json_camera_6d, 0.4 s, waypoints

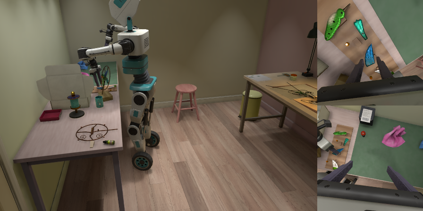R -545 -538 2301, -32 89 34, -24 -42 88, 128. L -556 -202 2144, 16 87 46, 31 -49 82, 47. Base. Camera 1579, -2 -90 -43
{"right": {"position": [-0.545, -0.538, 2.301], "rotation": [-0.919, -0.199, -0.342, -0.235, -0.419, 0.877], "gripper": 0.128}, "left": {"position": [-0.556, -0.202, 2.144], "rotation": [-0.936, -0.009, 0.351, 0.311, -0.485, 0.817], "gripper": 0.047}, "base": [0.000, 0.000, 0.000]}

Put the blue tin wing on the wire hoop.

{"right": {"position": [-0.546, -0.538, 2.301], "rotation": [-0.919, -0.199, -0.342, -0.235, -0.419, 0.877], "gripper": 0.128}, "left": {"position": [-0.556, -0.181, 2.153], "rotation": [-0.937, -0.011, 0.349, 0.310, -0.486, 0.817], "gripper": 0.047}, "base": [0.000, 0.000, 0.000]}
